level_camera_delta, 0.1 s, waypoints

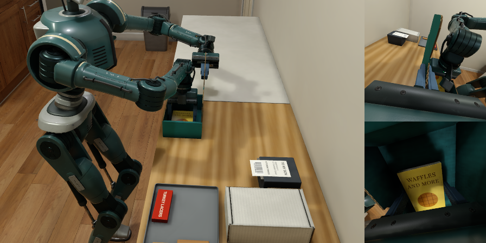R 3 788 1250, -1 99 -13, 100 0 -8, 85. L 90 643 1334, -8 26 -96, -100 -2 8, 3. Base. Camera 1673, 0 54 84, 100 0 0

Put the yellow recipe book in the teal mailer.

R500512500499499500506 L500500500500500500503 B501500500
